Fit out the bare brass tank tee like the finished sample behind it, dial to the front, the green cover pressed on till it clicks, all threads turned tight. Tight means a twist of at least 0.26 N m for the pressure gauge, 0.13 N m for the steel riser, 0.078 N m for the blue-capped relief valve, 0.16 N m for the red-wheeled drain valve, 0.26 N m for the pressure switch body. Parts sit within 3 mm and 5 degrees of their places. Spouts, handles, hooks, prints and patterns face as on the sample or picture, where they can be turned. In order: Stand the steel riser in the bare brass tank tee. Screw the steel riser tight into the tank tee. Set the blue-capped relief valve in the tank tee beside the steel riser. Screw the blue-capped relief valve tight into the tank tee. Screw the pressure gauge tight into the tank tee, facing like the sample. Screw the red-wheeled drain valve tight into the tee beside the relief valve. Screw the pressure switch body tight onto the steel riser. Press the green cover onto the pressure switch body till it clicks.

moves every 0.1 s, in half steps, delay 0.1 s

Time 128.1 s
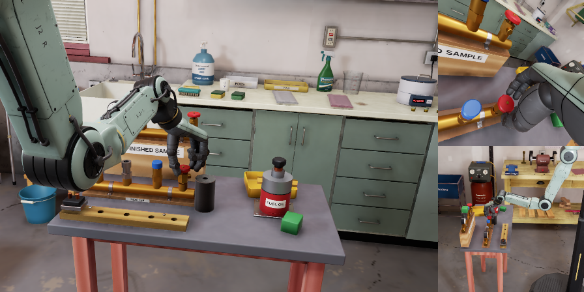C520 R483609496500600500574500568043t518528648i530590650m508590650r487548580e445560388

Rt503499500
Rt502499500
Rt502499500
hold
Rt500499501
R500502500t499498501
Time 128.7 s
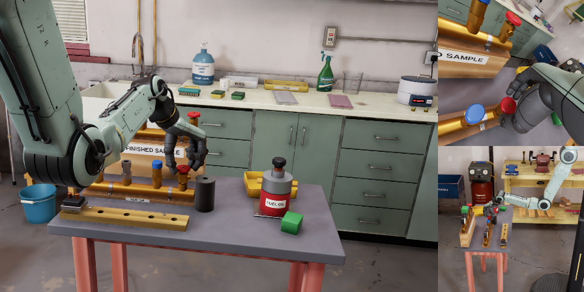C520 R483609496500600500575500567046t521525648i530590650m508590650r487548580e445560389

hold
R500502500
Rt499499500
hold
hold
R500500498500526500500t500505500i500496500m500497501
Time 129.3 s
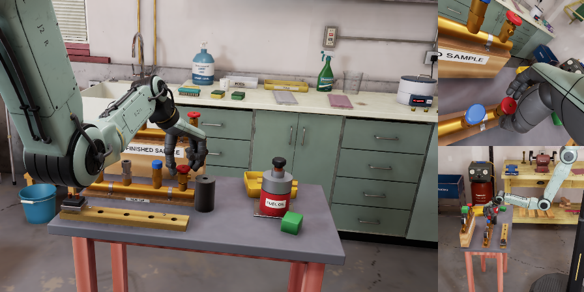C520 R483609496499600500576500565048t520522649i530590650m508590650r487548580e445560389

R500498498500546500500t500506500i500494500m500496501
R500496500500540500500m500495500
R500496502500522498500t500501500i500494500m500494500
R502498500498510498500i500494500m500494500
R502500500i500494500m500495500
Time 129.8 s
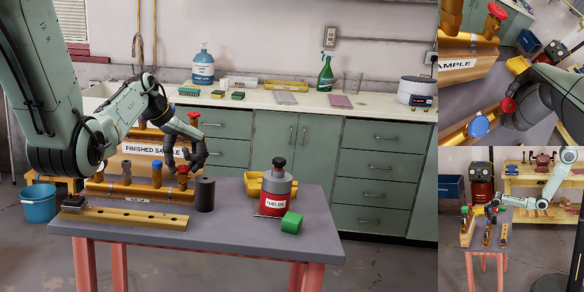C520 R483608496500600500590500543038t519526649i530582650m508583650r487548580e444558394

Rt500502499i500498499m500499499
Rt501518496i499493498m500494497r500500498
Rt503533491i498486496m500487495r500500496
Rt504542485i498480493m499482492
Rm499482493r500500496
